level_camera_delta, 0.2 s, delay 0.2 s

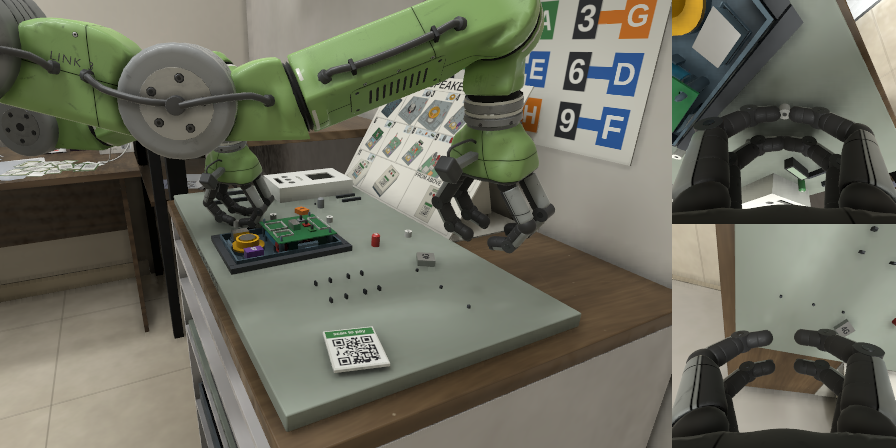R 192 220 515, 15 98 14, -67 0 74, 21, tips 18 -18 131, 18 18 131, -18 18 131, -18 -18 130. L -168 302 777, 6 98 19, -95 0 31, 6, tips 18 11 130, 18 -11 130, -18 -6 129, -18 6 129. Base. Camera 1184, 0 36 93, 100 -1 0

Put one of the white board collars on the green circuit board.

R500500500500500500501t500500500i500500500m500500501r500500500 L500492500500501500494t500494497i500511495m500508495r500491495 B500500500
